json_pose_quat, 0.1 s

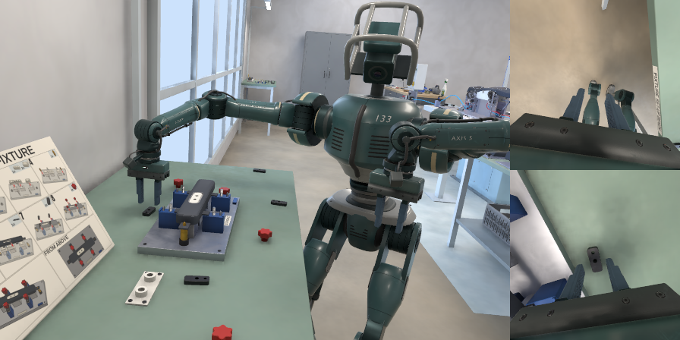R 517 -471 43, -1 0 -100, 43 -90 -1, 40. L 369 189 123, 0 0 -100, 1 -100 0, 38. Base. Camera 1274 420 482, -79 -54 -28, -58 81 7
{"right": {"position": [0.517, -0.471, 0.043], "rotation": [0.002, -0.975, -0.222, 0.003], "gripper": 0.040}, "left": {"position": [0.369, 0.189, 0.123], "rotation": [0.001, 1.000, 0.005, 0.000], "gripper": 0.038}, "base": [0.000, 0.000, 0.000]}

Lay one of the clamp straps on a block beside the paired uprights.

{"right": {"position": [0.517, -0.471, 0.039], "rotation": [0.000, -0.975, -0.222, 0.001]}, "left": {"position": [0.369, 0.190, 0.123]}}
